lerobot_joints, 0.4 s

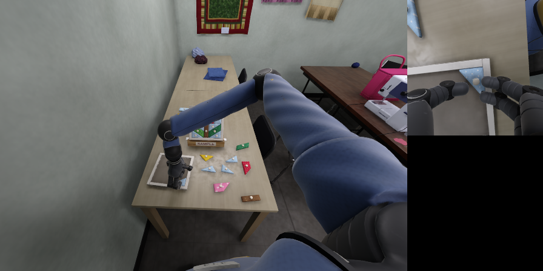R joints 86 24 -111 114 -71 -12 34, 599 -28 40, 0 0 -100, -82 58 0, 20, tips 0 -23 159, 15 20 160, -15 19 160. Torso joints 762. Base. Head -17 43. Camera 137 -28 807, 69 -21 -69, -30 -96 0
{"j1.pos": 86.3, "j2.pos": 23.6, "j3.pos": -111.0, "j4.pos": 113.8, "j5.pos": -70.7, "j6.pos": -12.3, "j7.pos": 33.9, "grip.pos": 13, "thumb_x.pos": 0.0, "thumb_y.pos": -22.6, "thumb_z.pos": 158.5, "index_x.pos": 15.2, "index_y.pos": 20.1, "index_z.pos": 159.7, "middle_x.pos": -15.2, "middle_y.pos": 19.4, "middle_z.pos": 159.8, "t1.pos": 761.9, "forward.pos": 0.0, "left.pos": 0.0, "turn_left.pos": 0.0, "pan.pos": -17.2, "tilt.pos": 43.4}

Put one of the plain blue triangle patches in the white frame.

{"j1.pos": 88.6, "j2.pos": 32.5, "j3.pos": -110.5, "j4.pos": 118.3, "j5.pos": -71.8, "j6.pos": -11.2, "j7.pos": 50.0, "grip.pos": 13, "thumb_x.pos": 0.0, "thumb_y.pos": -22.2, "thumb_z.pos": 158.6, "index_x.pos": 15.2, "index_y.pos": 20.4, "index_z.pos": 159.6, "middle_x.pos": -15.2, "middle_y.pos": 20.0, "middle_z.pos": 159.6, "t1.pos": 759.1, "forward.pos": 0.0, "left.pos": 0.0, "turn_left.pos": 0.0, "pan.pos": -17.2, "tilt.pos": 43.4}
